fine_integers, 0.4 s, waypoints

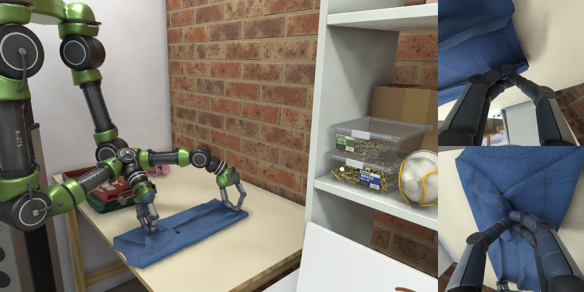R 344 -44 49, 21 -21 -96, -66 69 -29, 0, tips 0 -6 145, 12 6 146, -12 4 146. L 631 119 37, 30 -32 -90, 94 26 22, 0, tips 0 3 143, 12 -5 147, -12 2 144. Base. Camera 563 -990 587, 0 96 -27, 100 0 0
34422,-4371,4868,-11133,27780,-4130,0,0,-602,14529,1151,565,14647,-1151,367,14623,63108,11851,3682,16819,21028,-857,0,0,308,14289,1151,-494,14663,-1151,155,14379,0,0,0

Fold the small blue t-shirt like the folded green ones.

33283,-3207,4059,-11122,27795,-4127,0,0,2521,12474,1152,-1922,13261,-1152,-1922,13244,62683,12257,3054,16702,20879,-883,0,0,-2185,12547,1151,2042,13168,-1152,1974,13222,4,1,-2
